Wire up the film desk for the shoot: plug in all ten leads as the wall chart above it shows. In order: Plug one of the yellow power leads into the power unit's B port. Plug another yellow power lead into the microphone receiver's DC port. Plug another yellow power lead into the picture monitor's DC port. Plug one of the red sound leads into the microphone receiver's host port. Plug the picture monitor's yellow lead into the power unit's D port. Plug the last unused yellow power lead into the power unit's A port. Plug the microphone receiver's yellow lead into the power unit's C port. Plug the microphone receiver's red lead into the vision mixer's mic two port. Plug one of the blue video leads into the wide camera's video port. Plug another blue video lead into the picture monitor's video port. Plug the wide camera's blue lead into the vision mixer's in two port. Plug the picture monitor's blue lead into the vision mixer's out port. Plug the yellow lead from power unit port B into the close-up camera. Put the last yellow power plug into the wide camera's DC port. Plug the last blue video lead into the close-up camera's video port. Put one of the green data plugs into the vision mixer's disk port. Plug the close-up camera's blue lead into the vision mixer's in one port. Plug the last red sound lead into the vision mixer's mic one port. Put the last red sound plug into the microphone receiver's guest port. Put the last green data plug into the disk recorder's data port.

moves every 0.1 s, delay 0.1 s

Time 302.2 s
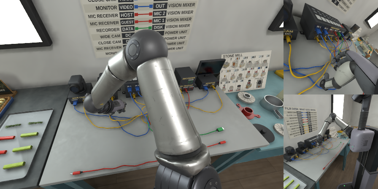C545 R469632348490598514578499563018t514518590i514560592m505537563r492534555e503533315 E451545

R466514437500471501500
R465515438500471501500t500498500
R464515439500471501500t500501499i501497498m500500499r500500499
R463514439500470501500t500502500i500500499r500500501
R464514440499470501500i500501500r500500501
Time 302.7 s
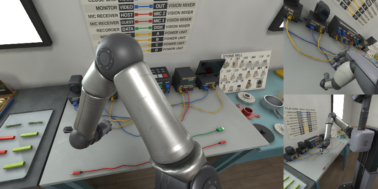C545 R454638322484598509545499589016t514518590i514558591m505537562r492534555e490532307 E451545

R465514441499470502500
R467515442499470502500m500500501
R468517443500470502500r500500499
R472519450500473501500
R478522460499478501500
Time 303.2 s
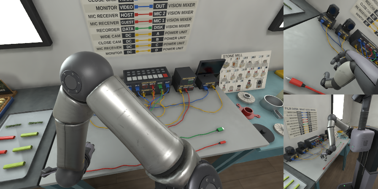C545 R439645298480598501503500600015t514520591i514559591m505537563r492534556e476536298 E451545

R486519473499485501500t500501500i500499500
R492512486t501505498i501495498m500500498r500500499
R497505494t500502499i500498499m500500499r500500501
Rt501506498i501495498m500500498r500500499
Rt500499501i500501501m500500501r500500501
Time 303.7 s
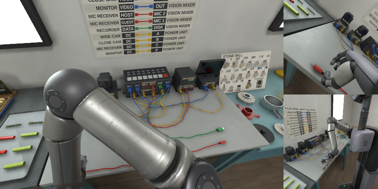C545 R434651289479598497486500599011t514523589i515556590m505537561r492534555e469542293 E451545

Rt500498501
hold
hold
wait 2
R500500501
hold
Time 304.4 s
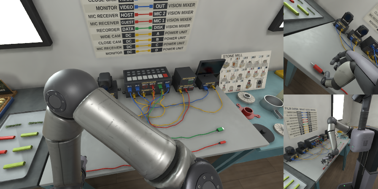C545 R434651289479598497486500599012t514522590i515557591m505537562r492534556e469542293 E451545

hold
hold
hold
R497506499
R493513498501501499500
R492520498
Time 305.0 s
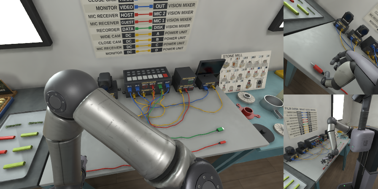C545 R433653290479598497486500599012t514522590i515557591m505537562r492534556e468544293 E451545

R493523498
R496521498
R498516499e494518504
R500510499e498513507
hold
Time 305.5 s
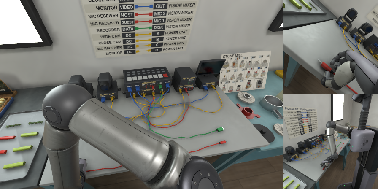C545 R432660289480598498487500599012t514522590i515557591m505537562r492534556e464551292 E451545

hold
Rt500504500i500496500
Rt500505500
Ri500496500
Ri500496500
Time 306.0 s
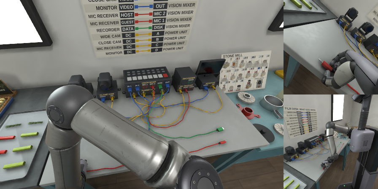C545 R432661289480598498487500599007t514525590i515554591m505537562r492534556e464553294 E451545

Ri500496500
Rt500501500i500495500
Rt500502500i500495500
Rt500503500i500495500
Rt501502498i501497498r500500499
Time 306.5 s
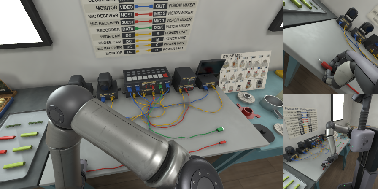C545 R432661289480598498487500599003t514527591i515549592m505537562r492534556e464553294 E451545

Rt502512493i503489492m500500498r500500498
Rt503520487i504482485m500500497r500500497
Rt503522486i505481485
Rt503522487i505479485m500500497r500500498
Rr500500498
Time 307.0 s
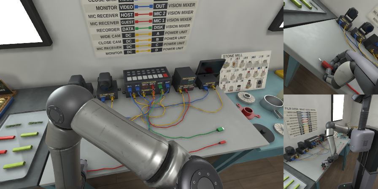C545 R432661289480598498487500599000t515530589i516547591m505537560r492534553e464553294 E451545

Rt503521486i505479484m500500497r500500498
Ri505479483r500500498
hold
Rm500500498r500500498
hold
R502492502500502500500
R506480507500505500500m500500498r500501498
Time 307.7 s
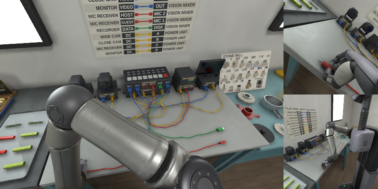C545 R432661289480598498487500599000t515530590i516547592m505537555r492534549e464553294 E451545

R516470519499511500500
R527468533498518500500
R538473545498524500500
R544480551498528500500m500501499r500501499
R547485553498529500500
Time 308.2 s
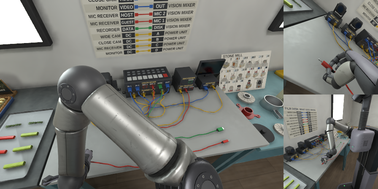C545 R439651299479598500505501600000t515530590i516547592m505537553r492535547e473543300 E451545

R548489554498528500500
R548490554498527500500
R548491554498526500500
R549491553498526501500
R549491553498525501500
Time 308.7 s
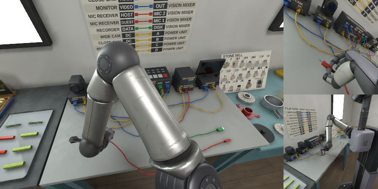C545 R459646322480598505544505590000t515530590i516547592m505538552r492536547e490537311 E451545

R549491553498525501500
R549491553499525501500
R549491553499526501500
R549490553499526501500
R549490553499527501500
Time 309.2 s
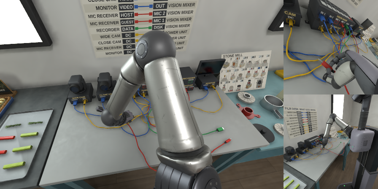C545 R480642345480598509573509568000t515530590i516547592m505538552r492536547e510535318 E451545

R549491553499527502500
R548492553499528502500
R547494553499528502500
R541497550500526502500
R531502543500520501500
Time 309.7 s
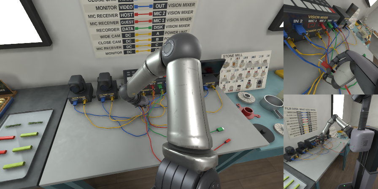C545 R500639368482597514593513534000t515530590i516547592m505538552r492536547e525538322 E451545

R519504532500513501500
R510503517501507500500
R503500507501503500500
hold
hold
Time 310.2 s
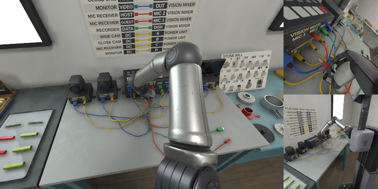C545 R509640380484597518598514515000t515530590i516547592m505538552r492536547e528544325 E451545

R500499499
hold
hold
R499499498
Ri505479482
R499499498
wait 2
R499500507
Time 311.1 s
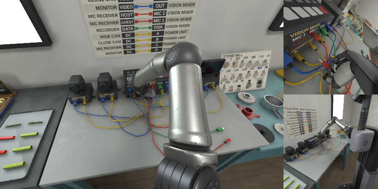C545 R509640380484597518598514515000t515530590i516547592m505538552r492536547e527544325 E451545

R499500515500499500500
R498501523
R497501527
R497501528
R497500526501499500500
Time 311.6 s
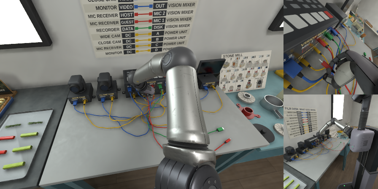C545 R508641388484597518598514516000t515530590i516547592m505538552r492536547e526548327 E451545

R497499521
R497499517
R497499514
R497499512
R498499510
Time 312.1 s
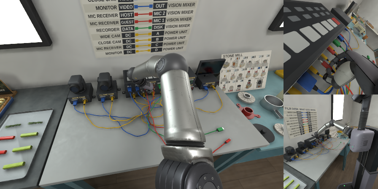C545 R507641397484597518598514516000t515530590i516547592m505538552r492536547e523554329 E451545

R497499509
R496498510
R495499510
R493499511
R491500511t504520487i506479481
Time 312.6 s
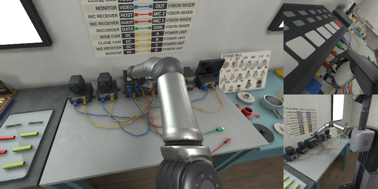C545 R507641401484597518598513516000t514530590i515547592m505538552r492536547e520557331 E451545

R489500511
R489500508
R489499507t504521486i505479483
hold
hold
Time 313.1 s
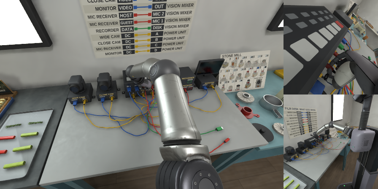C545 R505641403484597518598513515000t513531589i515548591m505538552r492536547e517560332 E451545

R490500506
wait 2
R497499501500499500500t503511494i503487493
R502499497500500500500t500499500i500499500
R503499496t500498500i500501500
R503498494t500497500i500502500
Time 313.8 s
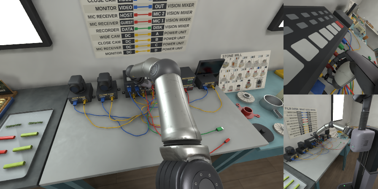C545 R505641402484597518598514515000t512531589i515550592m505538552r492536547e518558331 E451545

R505489487500501499500t500496500i500502500
R508480477500502499500t500492500i499507499m500499502r500499502
R512478461500506498500t501493501m500499506r500499504
R515484447500511497500t501496501i499503499m500499507r500499504e518464484
R517495438500516495500i500501500m500499506r500499505
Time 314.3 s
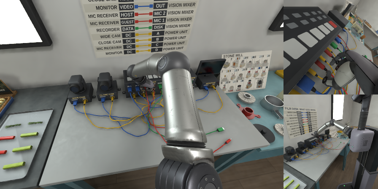C545 R509636394485597519598512513011t512523589i514557591m505537555r492535548e525551328 E451545

R519505435500519494500t501499501m500500504r500499505
R520512435499522493500m500500503
R520514438499523493500
R517513446498522493500r500500501
R513510456498518494500
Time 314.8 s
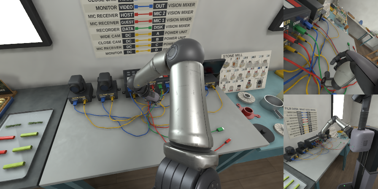C545 R517638369498598521599505486012t514521591i514557591m505536562r492534555e528541323 E451545

R508506472499512496500
hold
hold
hold
hold
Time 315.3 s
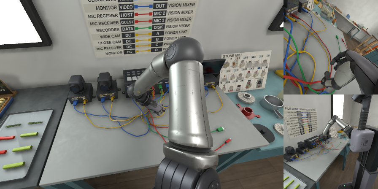C545 R520641358506598520595500470013t514521591i514557591m505536562r492534555e527540323 E451545

hold
B498497497
B491487490
B482475479
R505500499 B474464470
B469457464
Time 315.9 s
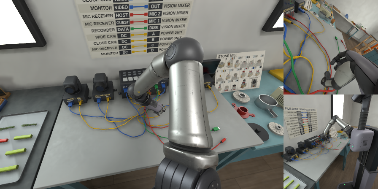C545 R522641358507598520595499470013t514521591i514557591m505536562r492534555e530540323 E451545

B468455462
B470459465
B475466471
B483476480
B493489491
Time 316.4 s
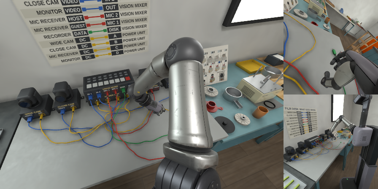C545 R520641357506598519595500470013t514521591i514557591m505536562r492534555e525540322 E451545

hold
hold
hold
hold
hold
